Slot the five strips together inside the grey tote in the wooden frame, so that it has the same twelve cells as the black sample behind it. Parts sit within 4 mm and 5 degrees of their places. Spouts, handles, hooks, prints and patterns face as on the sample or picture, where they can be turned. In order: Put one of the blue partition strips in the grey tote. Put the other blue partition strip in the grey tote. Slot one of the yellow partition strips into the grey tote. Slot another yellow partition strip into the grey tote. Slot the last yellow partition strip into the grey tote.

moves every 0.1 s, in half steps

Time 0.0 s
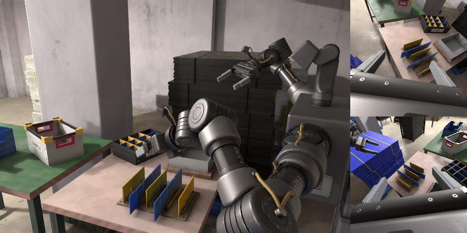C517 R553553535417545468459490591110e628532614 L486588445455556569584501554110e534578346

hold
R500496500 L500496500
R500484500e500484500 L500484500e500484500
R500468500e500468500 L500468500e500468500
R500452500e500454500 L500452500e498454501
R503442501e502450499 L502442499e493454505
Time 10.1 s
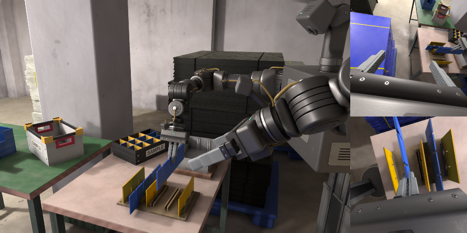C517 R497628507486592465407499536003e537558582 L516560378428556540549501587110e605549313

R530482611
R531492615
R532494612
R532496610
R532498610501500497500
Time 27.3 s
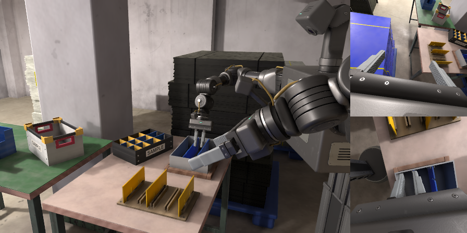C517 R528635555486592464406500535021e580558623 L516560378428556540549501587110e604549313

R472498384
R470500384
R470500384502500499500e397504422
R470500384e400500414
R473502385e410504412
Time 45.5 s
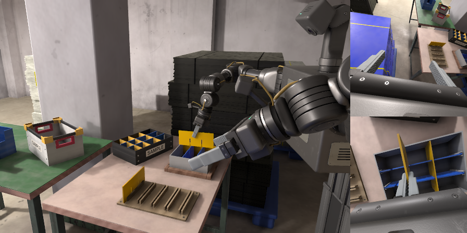C517 R525633586467594512535500594003e583553624 L516560378428556540549501587110e604549313

hold
hold
R496512502e497500499
R493522503501500502500e496500500
R493526503e497506497
R496522502
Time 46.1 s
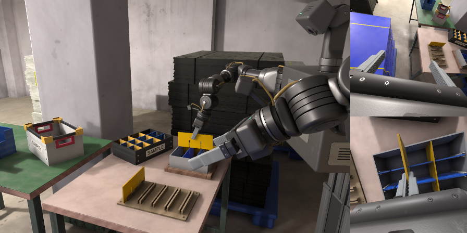C517 R524636587467593513535500594003e582553624 L516560378428556540549501587110e604549313

R498516501
R498512501
R498512501
R500518500
R504532498502500504500
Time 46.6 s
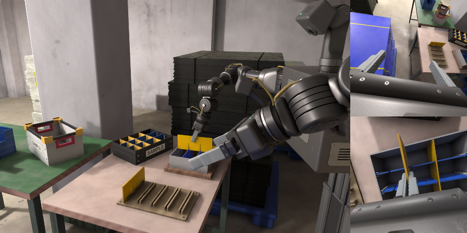C517 R524640587467593513535500594003e582555624 L516560378428556540549501587110e604549313

R504546498502500506500
R504560498502500506500
R502568499
R502566499
R502558499
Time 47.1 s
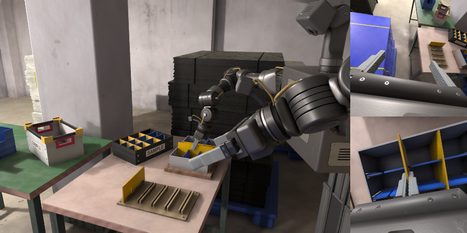C517 R525652587464592514536500593003e582561623 L516560378428556540549501587110e604549313

R500546500
R501532502
R501518502
hold
hold
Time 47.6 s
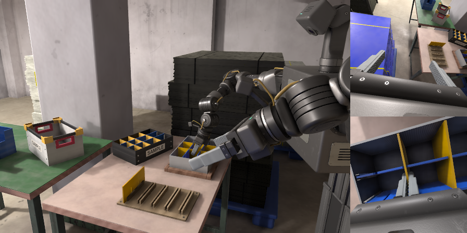C517 R525658587464592514536500593003e581564623 L516560378428556540549501587110e604549313

hold
R500504500500500500518
R500500500
hold
hold
hold
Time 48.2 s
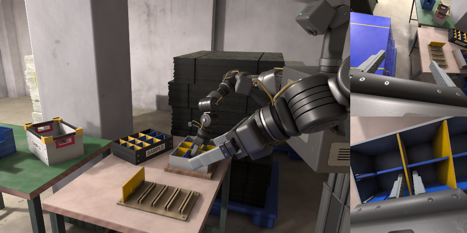C517 R525658587464592514536500593021e581564623 L516560378428556540549501587110e604549313

hold
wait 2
R501484502
R500466500500498500500
R497434499501494502500
R492412492500488500500e508456508
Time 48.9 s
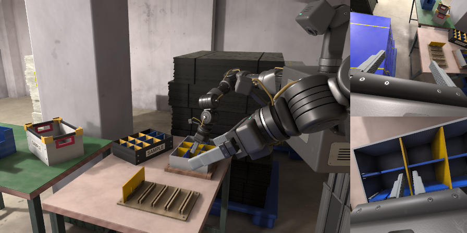C517 R525652587463592513534500594021e582562624 L516560378428556540549501587110e604549313

R476412475500476500500
R459430454500466500500
R443454437500460500500
R434468430500460500500
R430480428500458500500
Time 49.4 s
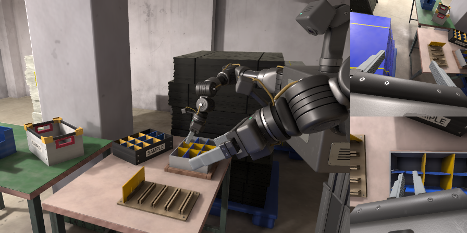C517 R515637576461592503508500600021e576555621 L516560378428556540549501587110e604549313

R432486427500458500500
R433490429500458500500
R435494428500460500500e439494459
R433496429500460500500
R432498427500458500500
